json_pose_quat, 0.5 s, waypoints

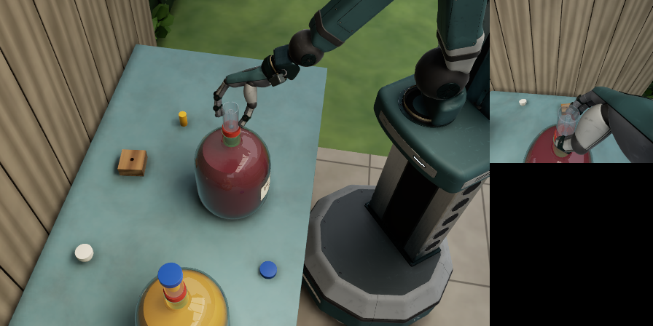R 498 -172 324, 45 26 -85, 49 -87 0, 44, tips 15 17 125, 24 76 126, 6 76 125. Base. Camera 822 515 1202, -27 -51 -81, -89 46 0
{"arm": {"position": [0.498, -0.172, 0.324], "rotation": [0.071, -0.931, -0.245, -0.260], "gripper": 0.044, "thumb": [0.015, 0.017, 0.125], "index": [0.024, 0.076, 0.126], "middle": [0.006, 0.076, 0.125]}, "base": [0.000, 0.000, 0.000]}

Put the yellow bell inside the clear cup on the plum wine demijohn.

{"arm": {"position": [0.480, -0.183, 0.375], "rotation": [0.065, -0.936, -0.227, -0.262], "gripper": 0.056, "thumb": [0.015, 0.011, 0.125], "index": [0.024, 0.083, 0.126], "middle": [0.006, 0.083, 0.126]}}
